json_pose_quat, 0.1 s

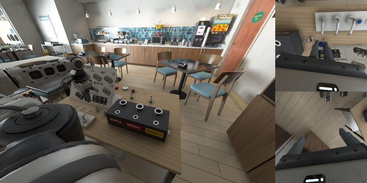R 311 -256 445, 0 0 -100, 0 100 0, 110. L 171 578 156, -1 1 -100, -23 97 1, 16. Base. Head 48 32. Camera 100 66 480, 57 63 -54, 74 -67 0
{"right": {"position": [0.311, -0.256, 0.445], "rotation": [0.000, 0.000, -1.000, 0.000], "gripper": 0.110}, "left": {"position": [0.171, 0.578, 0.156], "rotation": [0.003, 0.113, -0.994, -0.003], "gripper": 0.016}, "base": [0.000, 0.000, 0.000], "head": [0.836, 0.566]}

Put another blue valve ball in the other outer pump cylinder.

{"left": {"position": [0.213, 0.527, 0.167], "rotation": [0.002, 0.113, -0.994, 0.002], "gripper": 0.000}, "head": [0.833, 0.566]}
